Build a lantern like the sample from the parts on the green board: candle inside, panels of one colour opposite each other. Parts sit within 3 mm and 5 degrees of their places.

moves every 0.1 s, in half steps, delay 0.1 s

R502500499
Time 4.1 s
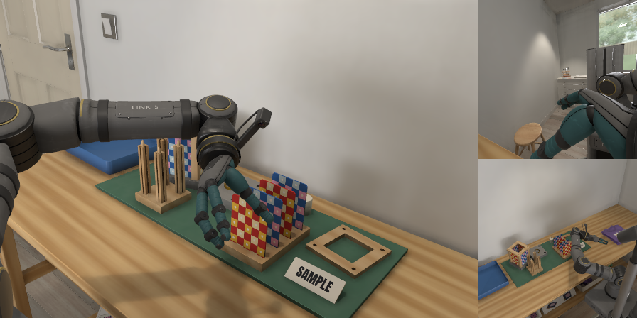C524 R505577372556557440438481424081t513490603i518589604m503590605e418558398

R502494499
R502480499e500482500
R500460500e500462500
R500444500e500446500
R502436500e500440500
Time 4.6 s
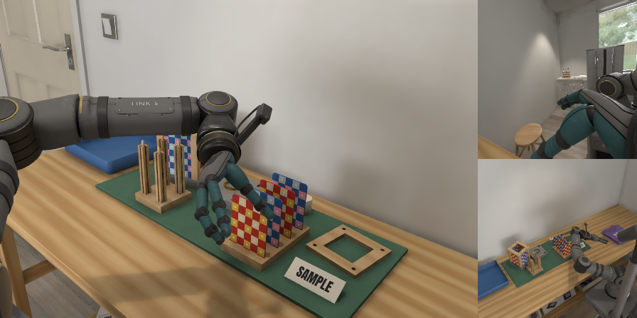C524 R505574372556557440438481424081t513490603i518589604m503590605e419556398

R502436499e500438500
R502446499e500442500
R502464499e500458500
hold
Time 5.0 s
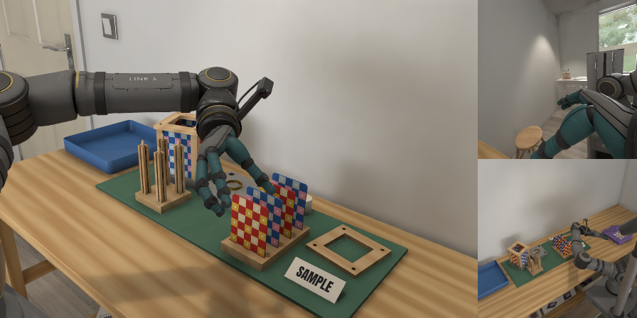C524 R505564372556557440438481424081t513490603i518589604m503590605e419547398

hold
hold
hold
hold
R503498505504494501500
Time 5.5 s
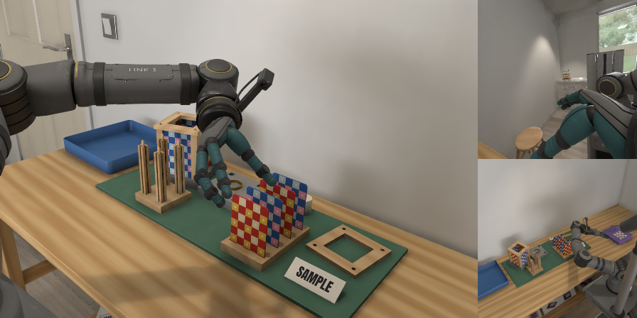C524 R505562372556557440438481424081t513490603i518589604m503590605e419544398

R507494514511482505500
R512486527522466509500e469470482
R516478545534448512500e456454469
R520468564544430514500e445440456
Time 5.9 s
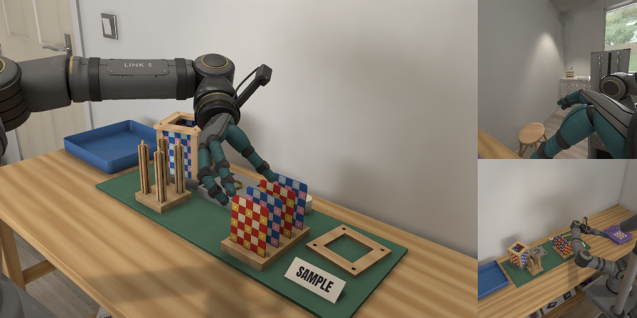C524 R506562374559561447445483418081t513490603i518589604m503590605e417542397

R523456586552410514500e439426438
R521442602556394513500e435414417
R518428617560382506500e438404397
R512414622562374498500e451398377
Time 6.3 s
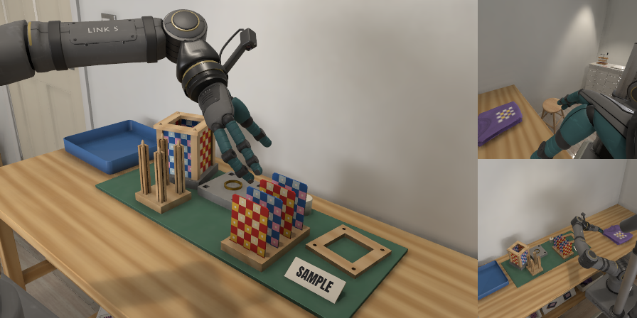C524 R509556388567574493485504401081t513490603i518589604m503590605e407531389

R508404621562372488500e469398361
R511402609563378478500e494402353
R517410592561392467500
R531430569556410462500
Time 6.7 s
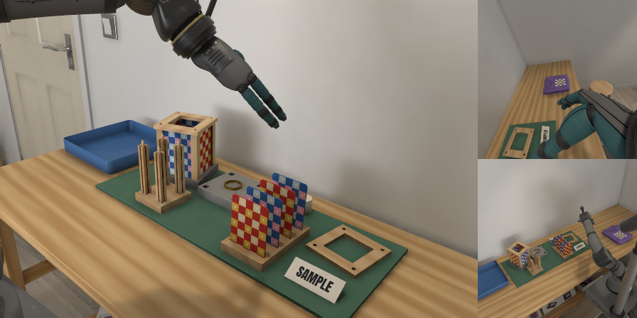C524 R510544407554566552543532415081t513490603i518589604m503590605e401515369

R544464547548432460500
R559510528536454461500
R567558514520476466500
R567604503503492470500
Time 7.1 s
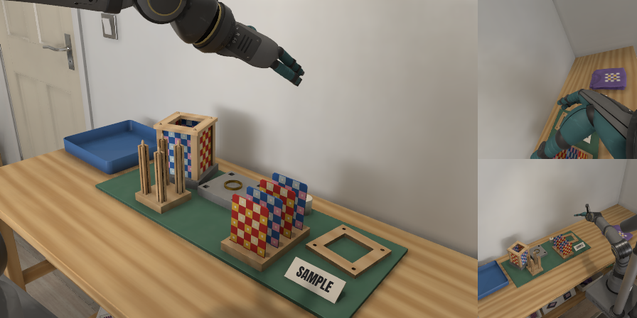C524 R514532419527534590584537461081t513490603i518589604m503590605e411503348

R557640493485504476500e620486479
R542662487472510479500
R526670477459514484500
R513662470452516487500e586510526
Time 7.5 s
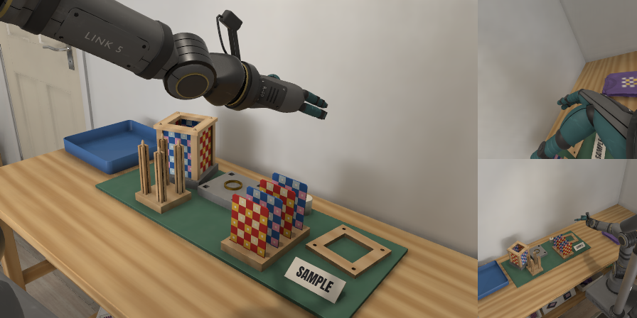C524 R524550419529532590590523463081t513490603i518589604m503590605e430500342

R504644466451514489500e569514531
R497618469457510492500e550514532
R494586472464506494500
R494554480476504496500
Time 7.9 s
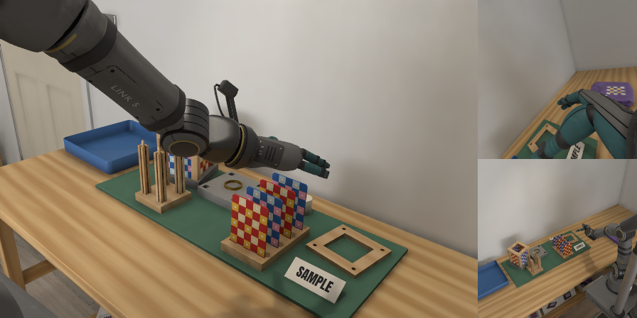C524 R526574414538550577588506452081t513490603i518589604m503590605e442502346

R498528489
hold
hold
hold
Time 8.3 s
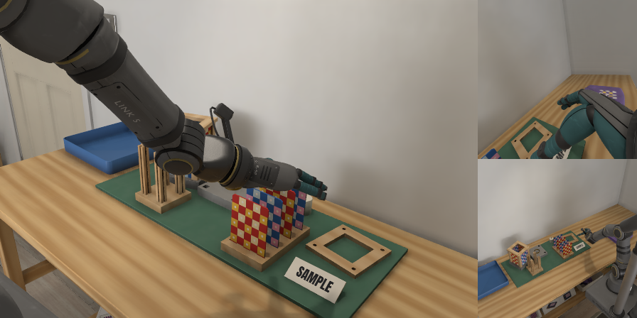C524 R525581412541557571587500451081t513490603i518589604m503590605e445503348

hold
B501501500
B507506499
B516515496
B526524494
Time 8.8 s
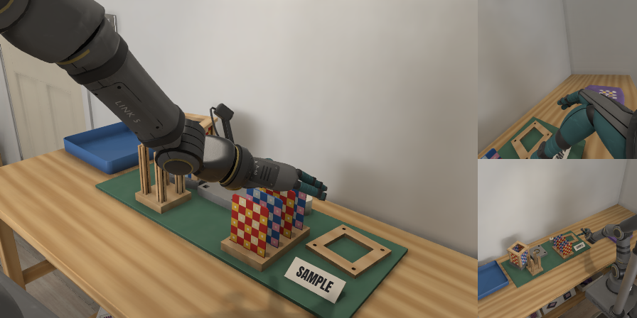C524 R525581412541557571587500450081t513490603i518589604m503590605e445503350

B534532493
B541538491
B545541490
B546542490
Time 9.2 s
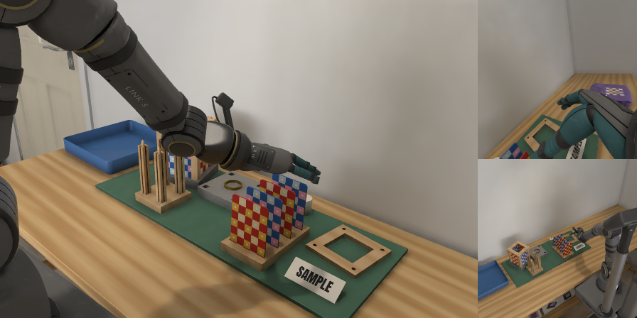C524 R525581429542557570586500449081t513490603i518589604m503590605e443503368

B544541491
B540538491
B534532492
B526524494
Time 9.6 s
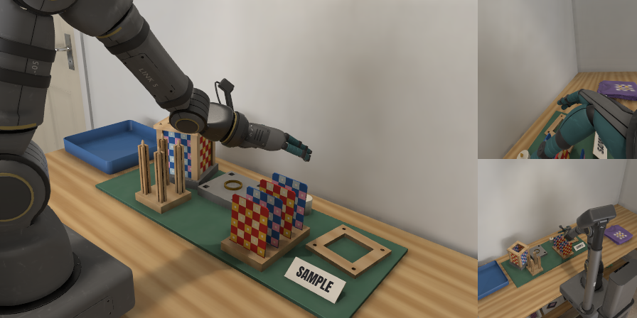C524 R525582452544557569584500446081t513490603i518589604m503590605e442503392

B516515497
R501498494
hold
hold
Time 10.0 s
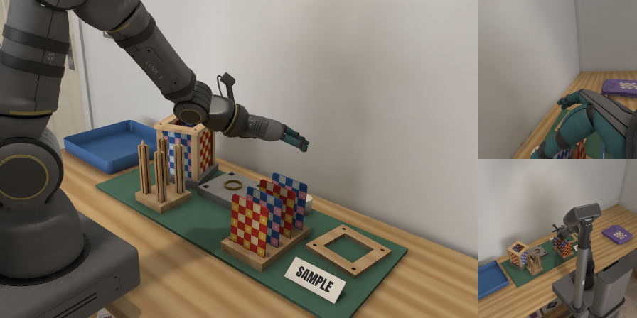C524 R526582462545558568584500445081t513490603i518589604m503590605e441503403

hold
hold
hold
R502500500500502500500
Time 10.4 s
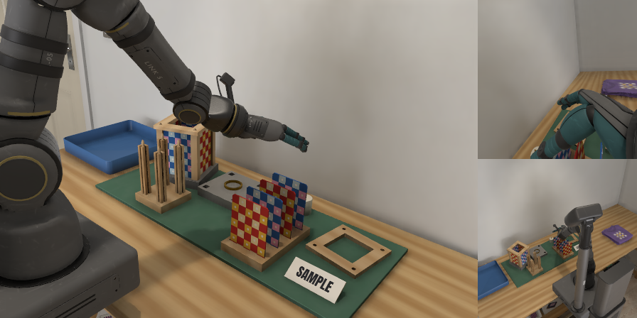C524 R525582461545557568584500445081t513490603i518589604m503590605e441503402

R508506510500512500500t500506501i500494501m500494500
R514514520500524500500t500511501i500489501m500488500
R521524532500536500500t500511501i500488501m500488500
R524530537500544500500t500511500i500489500m500488500
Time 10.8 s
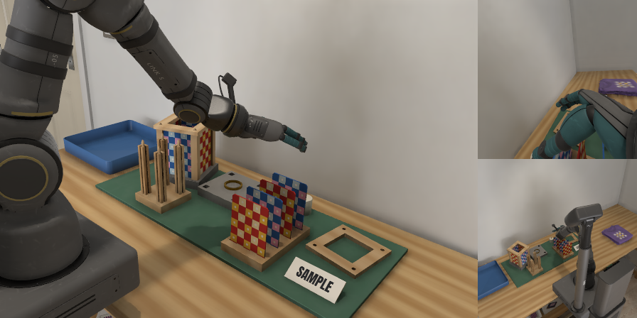C524 R527583463550557565579500439072t513497605i518581606m503582605e443504404

R526534539500548500500t500510501i500495501m500497500
R526536539500550500500t500501500i500499500m500499500
R526536539500552500500t500505500i500498500m500498500
R525534541500552502500t501518498i500489499m500493499
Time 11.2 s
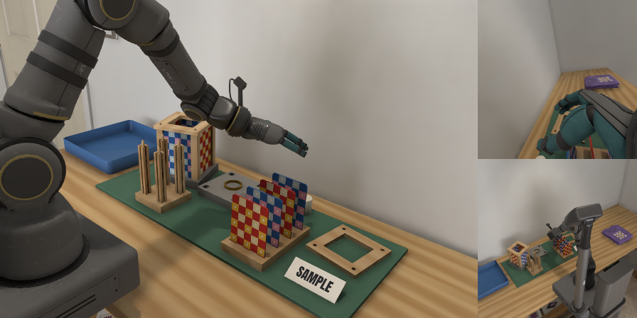C524 R531587468563557553564500423057t513506605i518574606m503576605e453510413

R527534541500552502500t500499500i500501500m500498500
R527534541500550500500t500504500i500497500m500497500
R527534541500550500500t499491500i500505500m500502501
R527534541500550500500m500501500
